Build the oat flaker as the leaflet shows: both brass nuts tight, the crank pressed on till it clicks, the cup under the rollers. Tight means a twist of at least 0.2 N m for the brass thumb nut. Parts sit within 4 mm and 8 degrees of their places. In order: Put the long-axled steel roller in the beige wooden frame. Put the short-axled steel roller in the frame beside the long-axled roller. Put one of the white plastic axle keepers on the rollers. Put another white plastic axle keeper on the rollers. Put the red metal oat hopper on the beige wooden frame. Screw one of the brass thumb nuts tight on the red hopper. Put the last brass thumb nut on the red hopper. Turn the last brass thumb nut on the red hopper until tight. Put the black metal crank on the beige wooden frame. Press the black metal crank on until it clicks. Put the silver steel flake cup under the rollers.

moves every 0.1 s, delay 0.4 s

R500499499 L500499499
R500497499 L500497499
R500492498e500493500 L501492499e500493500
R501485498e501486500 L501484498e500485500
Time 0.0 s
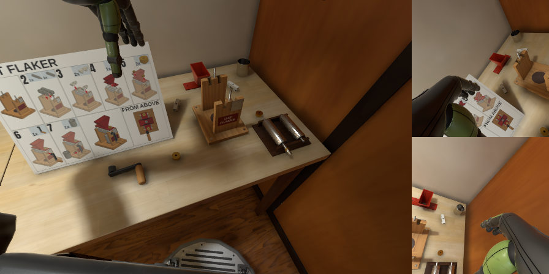C552 R550520358500600499508501600096t515488623i521606624m504606625r487607622l472604602e593521298 L462542337500600499492499400096t515512623i521394624m504394625r487393622l472396602e400539305 E505552

R501478499e500480500 L501478498e500480500
R501474499e497476500 L500474499e502478501
R500475498e498478500 L500476499e502479501
R500477498e499479501 L500477499e501479501
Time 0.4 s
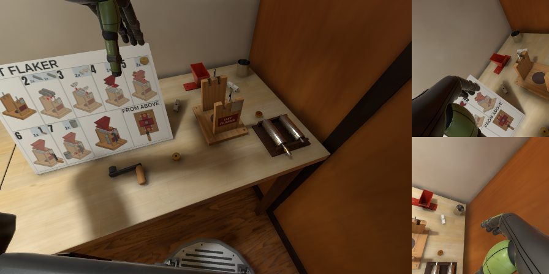C552 R550519358500600499508501600096t515488623i521606624m504606625r487607622l472604602e593520297 L462542337500600499492499400096t515512623i521394624m504394625r487393622l472396602e400538305 E505552

R500479499e500480501 L500478499e500479500
R500478499e500479500 L500478499e500479500
R501479499e500480500 L500479498e500480500
R501478498e500480500 L500479498e500480500
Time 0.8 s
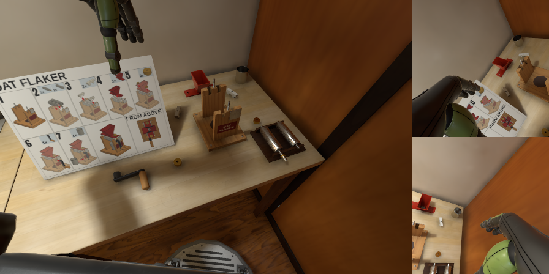C552 R550518358500600499508501600096t515488623i521606624m504606625r487607622l472604602e592520297 L462541337500600499492499400096t515512623i521394624m504394625r487393622l472396602e400538305 E505552

R500479498e500480500 L500478498e500480500
R500479499e500481500 L501479499e500480500
R500480499e500481501 L501480499e500481500
R500483498e502483501 L500483499e499483500
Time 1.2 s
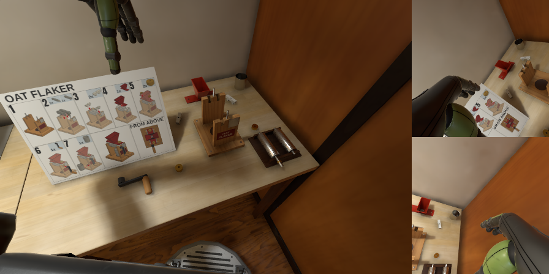C552 R550518358500600499508501600096t515488623i521606624m504606625r487607622l472604602e592520297 L462541336500600499492499400096t515512623i521394624m504394625r487393622l472396602e400538305 E505552

R501489498e503489501 L500489499e498488499
hold
hold
hold
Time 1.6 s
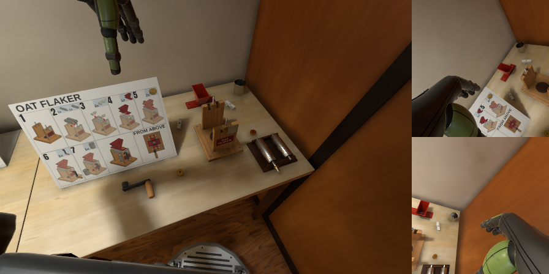C552 R550519358500600499508501600096t515488623i521606624m504606625r487607622l472604602e593520297 L462541337500600499492499400096t515512623i521394624m504394625r487393622l472396602e400538305 E505552

hold
hold
R500499499
Ri501500500r500495501
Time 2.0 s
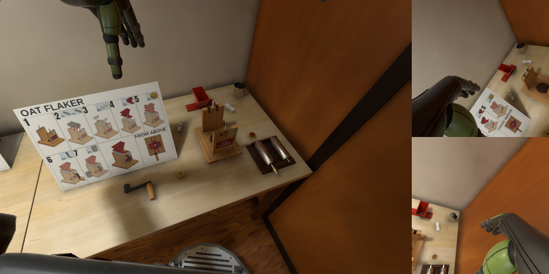C552 R550520358500600499508501600096t515488623i521606624m504606625r487607622l472604602e593521297 L462543336500600499492499400096t515512623i521394624m504394625r487393622l472396602e400539305 E505552

Rm501500500r500472499l501485506
Ri502500500m502500500r501440477l505454502
Rr502441452l507436478
Rr504465447l506452454
Rr502491466l504479458
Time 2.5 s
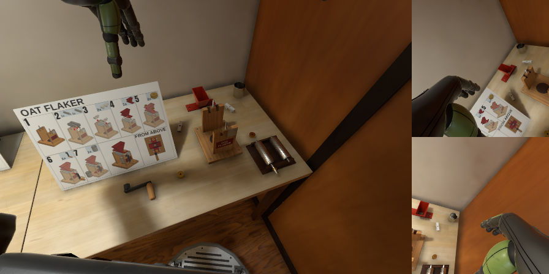C552 R550520358500600499508501600096t515488623i522605624m504606625r487598623l472602604e593521297 L462542337500600499492499400096t515512623i521394624m504394625r487393622l472396602e400539305 E505552

Rl501499476
hold
R499502501500501500500t500509501i501488501m500491500r500500499l501501497
R497511508500504500500t500512501i501485501m500488500e500498499
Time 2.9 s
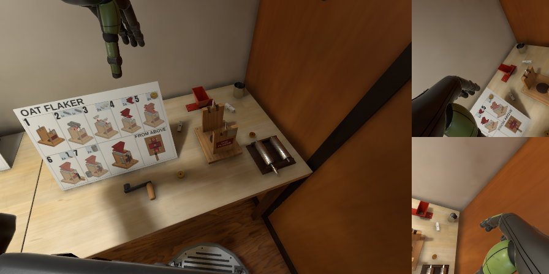C552 R550520358500600499508501600096t515488623i523606624m506606625r490540569l478538567e593521297 L462542336500600499492499400096t515512623i521394624m504394625r487393622l472396602e400539305 E505552

R495521517500508500500t500513501i500487500m500488500e499496498
R494530525501512500500t500512500i500489500m500488500e493501504
R492537530501514500500t500513500i500488500m500488500
R491540531500514500500t500512500i500494500m500488500
